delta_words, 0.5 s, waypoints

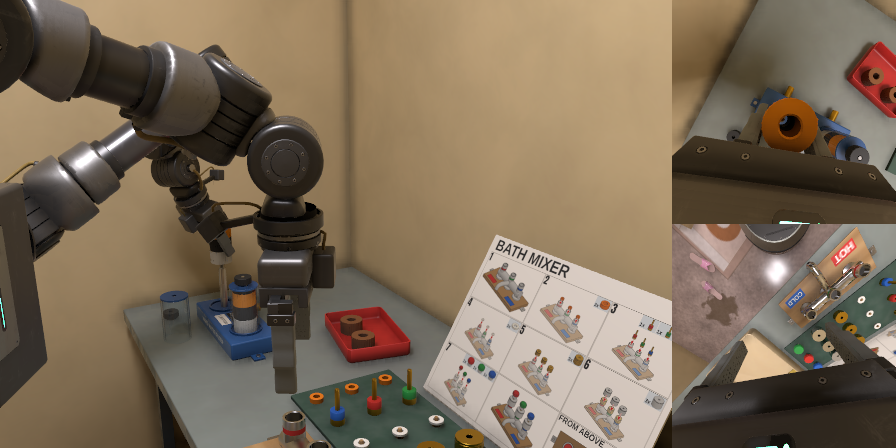R -51 327 663, 0 100 0, 7 0 100, 110. L -256 451 1427, 34 89 30, 67 0 -74, 45. Base. Camera 623, -1 27 96, 100 2 0

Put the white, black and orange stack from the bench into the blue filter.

R right 0 L left 1 down 69 near 1 tipaway 0 close 8 B500500500
